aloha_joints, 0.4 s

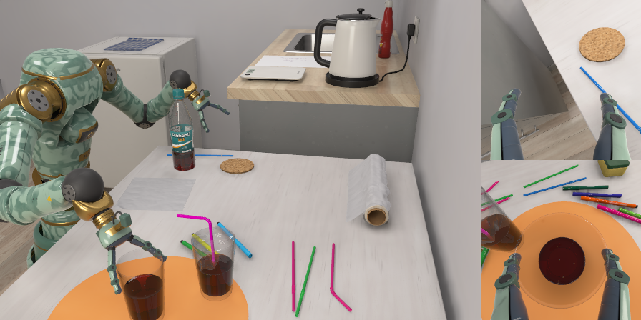R joints 39 57 0 79 44 -71 101, 497 -504 96, 64 -26 -73, -38 -93 0, 83, tips 0 -50 96, 0 50 97. L joints 15 43 10 135 45 -89 81, 407 254 94, 70 -10 -71, -45 -84 -32, 83, tips 0 50 97, 0 -49 96. Torso joints 237. Camera 820 -1070 575, -23 88 -41, 97 24 -3
[0.259, 0.758, 0.171, 2.364, 0.779, -1.557, 1.414, 1.00, 0.000, 0.050, 0.097, 0.000, -0.049, 0.096, 0.685, 0.998, 0.005, 1.376, 0.767, -1.242, 1.771, 1.00, 0.000, -0.050, 0.096, 0.000, 0.050, 0.097, 0.237]

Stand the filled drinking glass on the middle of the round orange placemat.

[0.259, 0.758, 0.171, 2.364, 0.779, -1.558, 1.414, 1.00, 0.000, 0.049, 0.097, 0.000, -0.050, 0.097, 0.603, 1.042, 0.074, 1.491, 0.798, -1.299, 1.822, 1.00, 0.000, -0.050, 0.096, 0.000, 0.050, 0.097, 0.237]
